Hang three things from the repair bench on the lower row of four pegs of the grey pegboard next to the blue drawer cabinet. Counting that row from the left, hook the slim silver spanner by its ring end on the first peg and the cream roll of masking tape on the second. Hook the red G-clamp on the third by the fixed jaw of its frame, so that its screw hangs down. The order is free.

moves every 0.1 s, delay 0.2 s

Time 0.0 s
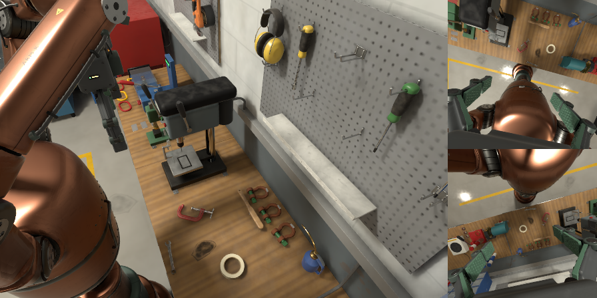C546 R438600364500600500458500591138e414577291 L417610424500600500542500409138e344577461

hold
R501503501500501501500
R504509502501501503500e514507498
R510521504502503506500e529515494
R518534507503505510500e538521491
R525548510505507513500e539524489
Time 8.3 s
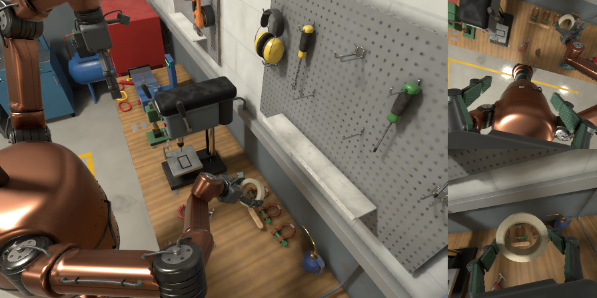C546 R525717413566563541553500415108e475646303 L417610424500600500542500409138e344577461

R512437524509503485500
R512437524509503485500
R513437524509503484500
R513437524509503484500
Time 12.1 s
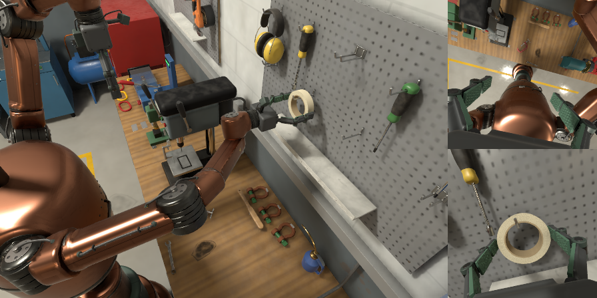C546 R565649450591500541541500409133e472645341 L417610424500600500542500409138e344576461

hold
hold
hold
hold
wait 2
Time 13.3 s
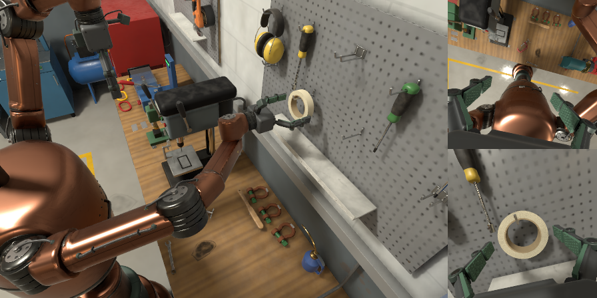C546 R560650448591500541541500409138e473643335 L417610424500600500542500409138e344577461

R454536488499486501460e507507458
R458545494499481502460e507515458
R462553498498477502460e507524459
R463556501498475503460e506530460
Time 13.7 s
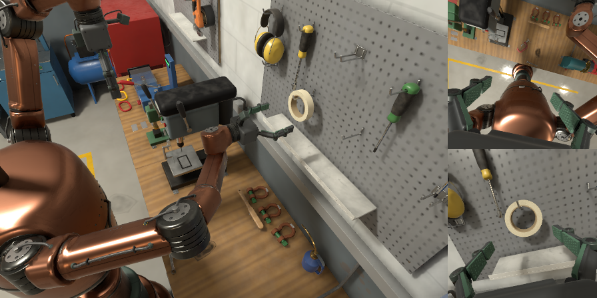C546 R544659442586501551551500414130e475645321 L416610424500600500542500409138e344577461

R463558502497473503460
R462558502496473504460
R462559502494473504460
R462559502493473504460
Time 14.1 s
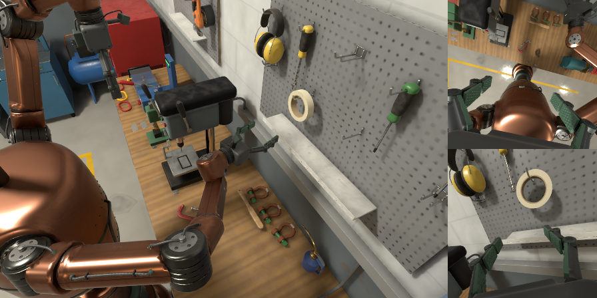C546 R531679443567505574574500432095e477656308 L417610424500600500542500409138e344577461

R462560502492472504463
R462561501491473504500
R463562499489473503500
R464562498487474502500
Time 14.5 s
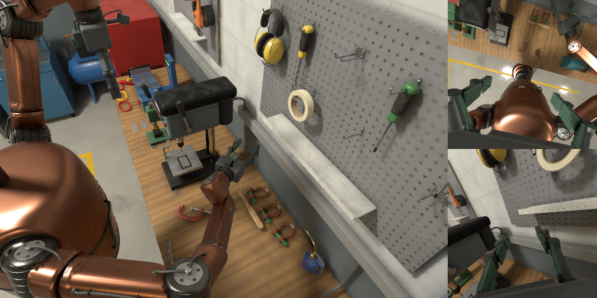C546 R517699444540515590591500460058e476676299 L417610424500600500542500409138e344577461

R464561497486473502500
R463559499486473501500
R462559500485473501500
R461559501484474499500
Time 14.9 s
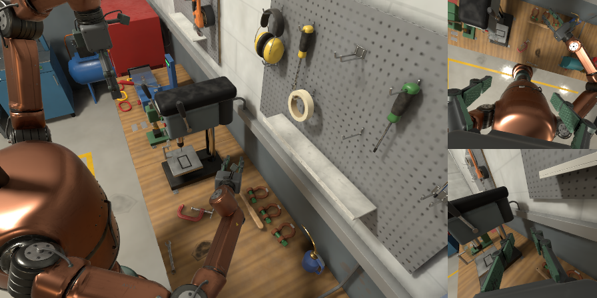C546 R505720444510530595600498490044e471700299 L417610423500600500542500409138e344577461

R462559500483474497500
R462559499482474496500
R463558499481475494500
R463558499480475492500e505487544
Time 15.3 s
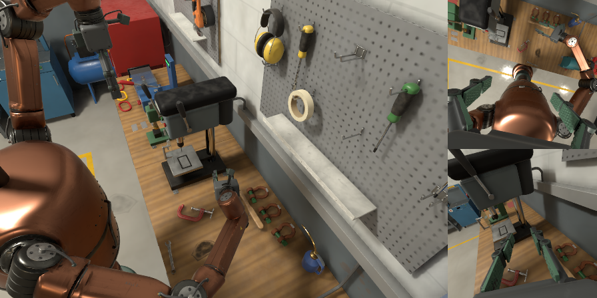C546 R491742444481548586597498523044e471704308 L417610424500600500542500409138e344577461

R463558499479475489500
R464558498479474487500
R464558498480475485500
R465558498480475483500
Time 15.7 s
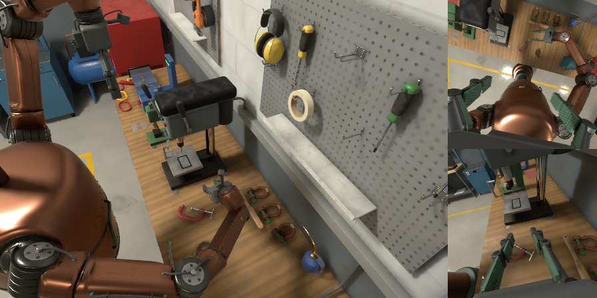C546 R478762444463569563585498552044e472700324 L417610424500600500542500409138e344577461

R465558499481475481500
R465558499481475479500
R465558499483475476500
R466556499485475474500
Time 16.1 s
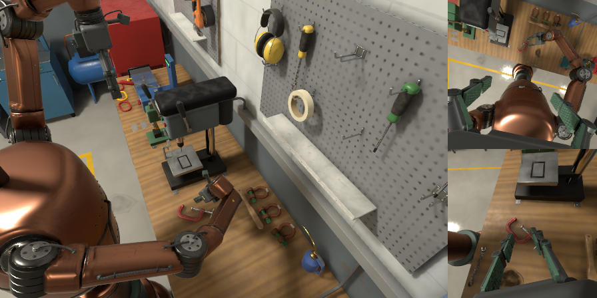C546 R464786443466589529561498579044e468698344 L417610424500600500542500409138e344577461

R469551499487477474500
R473545499489480477500
R480533499491485483500
R487522499494490488500
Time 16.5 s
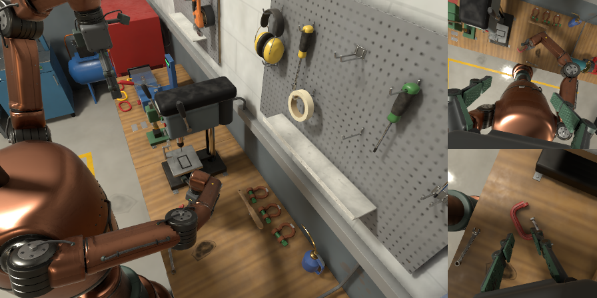C546 R454803443487599508538498592044e459698363 L417610424500600500542500409138e344577461

R494511500
R497504499499498497500
hold
hold
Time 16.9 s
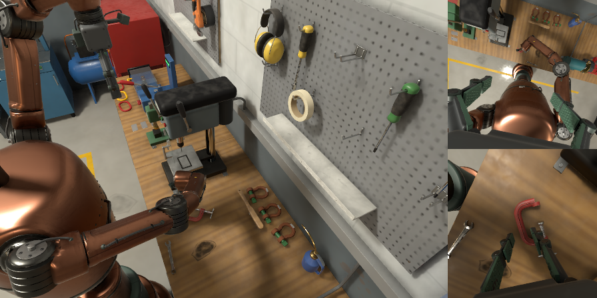C546 R449811443500600500527500596044e454699369 L417610424500600500542500409138e344577461

hold
hold
R501505500
R503512498500499500500
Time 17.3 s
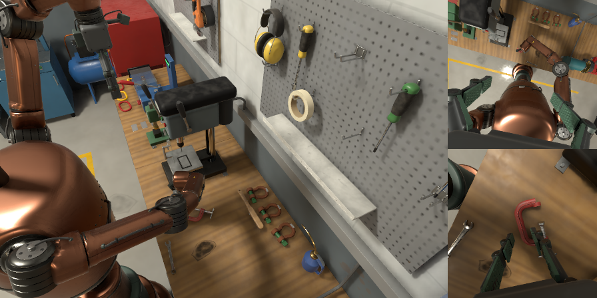C546 R449811443500600500527500596044e454698370 L417610424500600500542500409138e344577461

R505522497
R507529497500499500500
R505529498
R503525499500500500460
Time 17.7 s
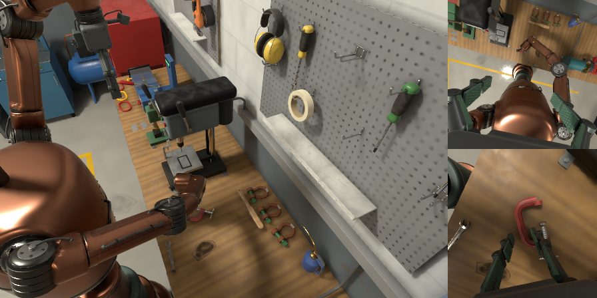C546 R451817442500600500526500597044e451703370 L417610424500600500542500409138e344577461

R500517500501500500460
R501509500501500500460
R500504500500500500460
hold
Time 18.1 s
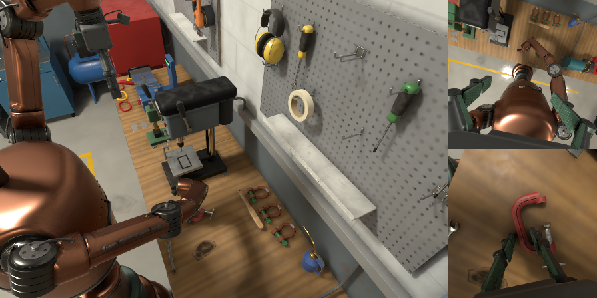C546 R451824442499600500526500597032e448709370 L417610424500600500542500409138e344577461

hold
hold
hold
hold
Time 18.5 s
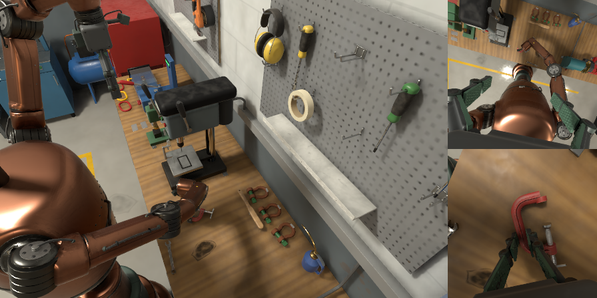C546 R452825442499600500526501597021e447710371 L417610424500600500542500409138e344577461

R500494500
R500486499
R501471500501500500500
R503458499502502502500
R508446496504506506500
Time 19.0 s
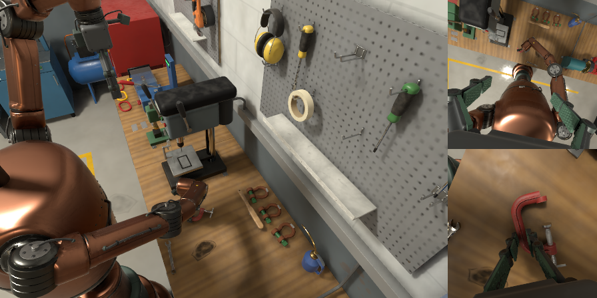C546 R452821442500600499526501597021e450706370 L417610424500600500542500409138e344577461

R515440492506510511500
R524439489508516518500
R531441486511520523500
R536444484513524526500
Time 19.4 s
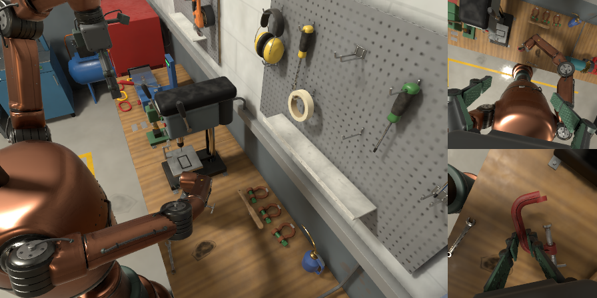C546 R456802440489599506536498593021e462695359 L417610424500600500542500409138e344577461

R538444483515525525500
R539443482517526523500
R539443482518525521500
R538444483519525519500e508505430
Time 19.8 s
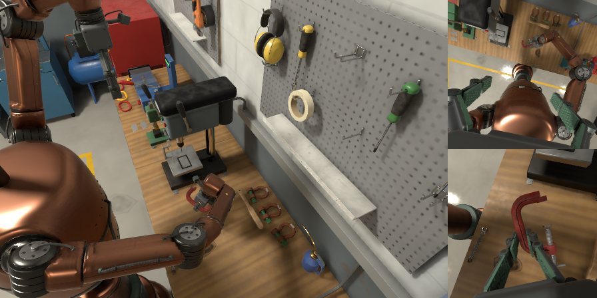C546 R468783434466589529562498578021e472696334 L417610424500600500542500409138e344577461

R538445483519525517500
R539445483519526515500
R539444483519526513500
R539444483520525510500
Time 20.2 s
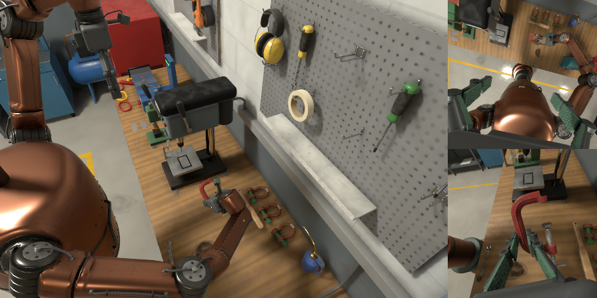C546 R482763428462571559584498555021e473698310 L417610424500600500542500409138e344577461

R539444483520525508500
R539445482519525506500
R539445482518525505500
R539445482518525503500
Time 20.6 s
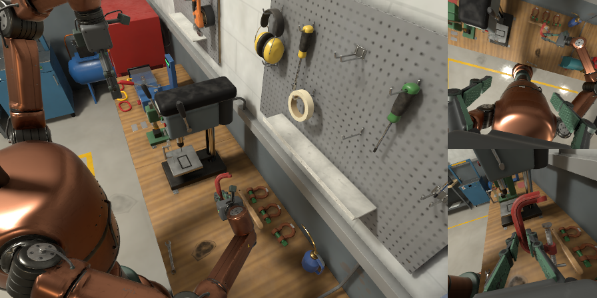C546 R496744422478551583597499526021e469700290 L417610424500600500542500409138e344577461

R539445483517525501500
R539445482516525499500
R539444482515525498500
R539445482514525498500
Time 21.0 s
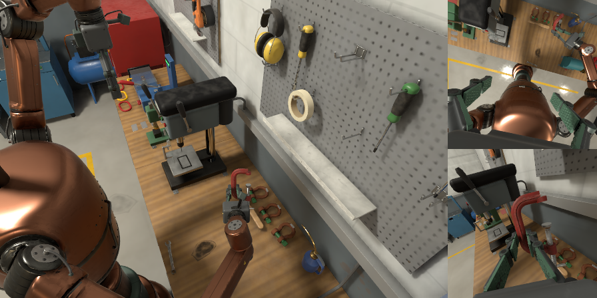C546 R510725416506532595600499494021e464702277 L417610424500600500542500409138e344577461

R539445482513525497500
R540444482511525496500
R539444482509525496500
R539444482508525496500e512438496
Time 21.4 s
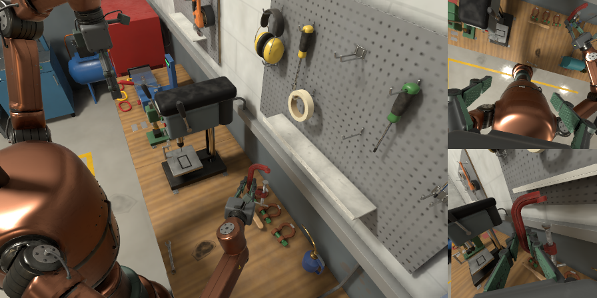C546 R525706409536517592593500464021e462696270 L417610424500600500542500409138e344577461

R539444481507526495500e511439501
R539445480505526495500
R540445480504526496500
R540445479503526496500
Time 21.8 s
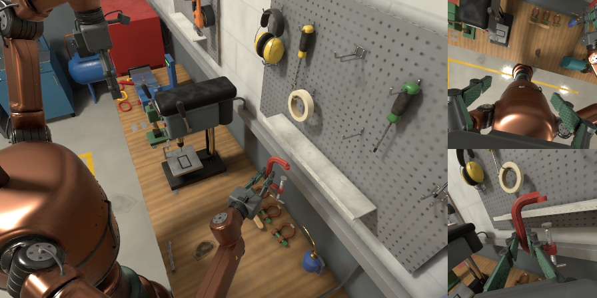C546 R540684402566506575575500434021e466675269 L417610424500600500542500409138e344577461

R539446480502526497500
R538445483501524497500
R536445488500521498500
R531447495500515498500
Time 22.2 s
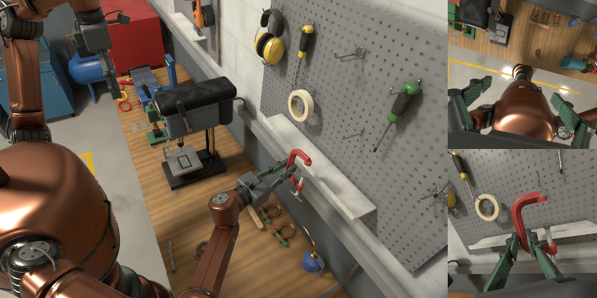C546 R553667395584502555555501416021e469661276 L417610424500600500542500409138e344577461

R526452500499510498500
R518463504
R512473504
R506485503500500499500
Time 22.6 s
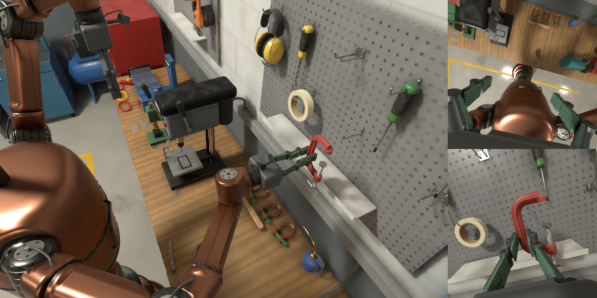C546 R563651394591501542542500409021e471654283 L417610424500600500542500409138e344577461

hold
hold
hold
hold
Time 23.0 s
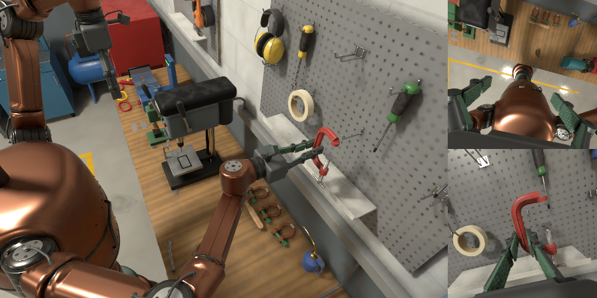C546 R564648395591500542542501409021e472652285 L417610424500600500542500409138e344577461

hold
hold
R498498500
R498498500499500499500
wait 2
R503499502
R510499505
R521500510
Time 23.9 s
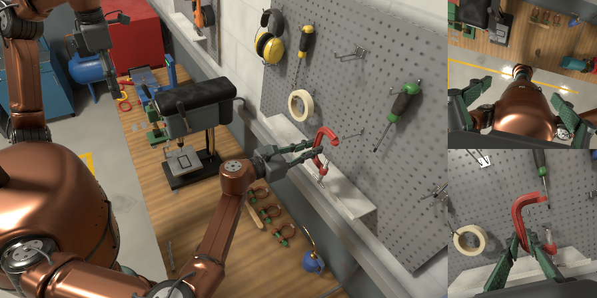C546 R564648395591500542542500409021e472652285 L417610424500600500542500409138e344577461

R530500514
R535502517
R535504517e509507533
R530509515e507508529
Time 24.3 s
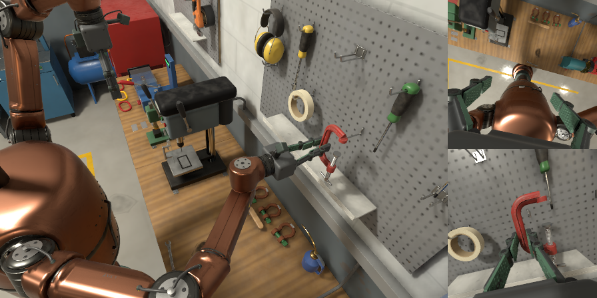C546 R574648399591500542542500409021e474654293 L417610424500600500542500409138e344577461

R523513512
R515514507
R508514503500500500525
R503509501
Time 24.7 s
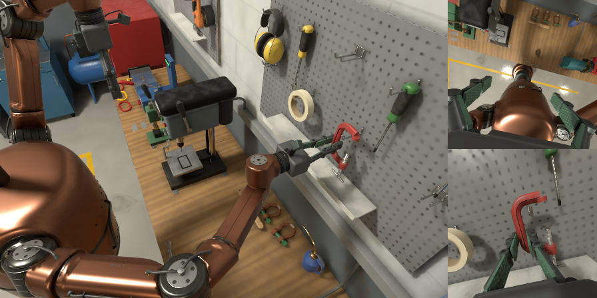C546 R584653404591500542542500409021e477658301 L417610424500600500542500409138e344577461

R500506500
hold
hold
R500501501
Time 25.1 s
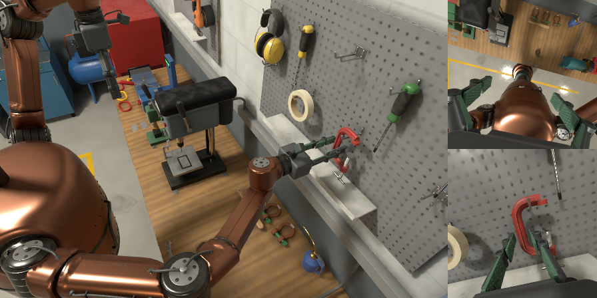C546 R585655404591500542542500409046e477660302 L417610424500600500542500409138e344577461

hold
hold
hold
R495500498 L499505496498500502500e506503506
R489501495 L500513492495499504500e512508513
